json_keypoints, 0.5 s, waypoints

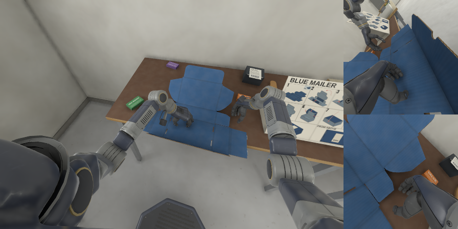R 660 -183 815, -26 3 -97, 90 37 -23, 46, tips 14 16 124, 21 77 126, 4 78 126, -13 78 122, -27 80 109. L 535 96 798, 10 1 -100, -25 97 -1, 42, tips 15 -19 124, 21 -75 125, 4 -76 125, -12 -78 122, -28 -80 109. Base. Camera 103 21 1437, 59 18 -78, 30 -96 0
{"right": {"points": [690.6, -186.1, 931.4, 630.1, -194.7, 823.0, 689.6, -170.5, 807.9], "thumb": [14.5, 16.4, 124.4], "index": [20.7, 77.1, 125.7], "middle": [4.4, 77.7, 125.6], "ring": [-12.6, 78.2, 121.5], "little": [-27.4, 79.9, 109.1]}, "left": {"points": [524.0, 95.1, 917.1, 527.7, 126.5, 797.3, 543.2, 66.4, 798.1], "thumb": [15.2, -18.7, 123.9], "index": [20.8, -75.3, 125.0], "middle": [4.3, -76.4, 124.7], "ring": [-12.4, -78.2, 121.6], "little": [-27.9, -80.2, 109.3]}, "base": [0.0, 0.0, 0.000]}

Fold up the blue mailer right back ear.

{"right": {"points": [690.9, -150.6, 918.6, 623.1, -167.1, 815.7, 678.9, -140.8, 795.3], "thumb": [14.6, 17.0, 124.8], "index": [20.6, 77.2, 125.8], "middle": [4.4, 77.8, 125.6], "ring": [-12.6, 78.5, 121.5], "little": [-27.4, 79.7, 109.6]}, "left": {"points": [522.2, 96.4, 903.4, 526.6, 127.9, 783.3, 542.1, 65.7, 784.7], "thumb": [14.9, -17.0, 123.9], "index": [20.8, -76.6, 125.3], "middle": [4.3, -77.4, 125.7], "ring": [-12.5, -78.1, 121.6], "little": [-27.8, -80.0, 109.3]}, "base": [0.5, 0.2, 0.000]}
